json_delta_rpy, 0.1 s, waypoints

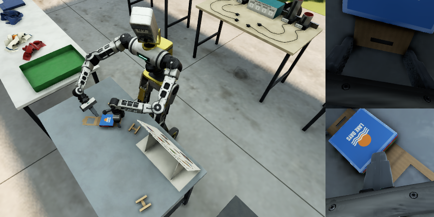R 539 -98 59, 2 72 -69, 100 -2 0, 0. L 451 47 13, -1 2 -100, -81 -59 0, 79. Base. Camera 902 823 1256, -47 -39 -79, -63 78 0

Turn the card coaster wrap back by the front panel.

{"right": {"position": {"x": 0.3, "y": -0.1, "z": 0.6}, "rotation": {"roll": -0.2, "pitch": 0.2, "yaw": 0.2}}, "left": {"position": {"x": -19.2, "y": -3.6, "z": 0.5}, "rotation": {"roll": 0.0, "pitch": 0.0, "yaw": 7.2}, "grip": 0.67}, "base": {"forward": -0.2, "left": -0.4, "turn_left": 0.0}}
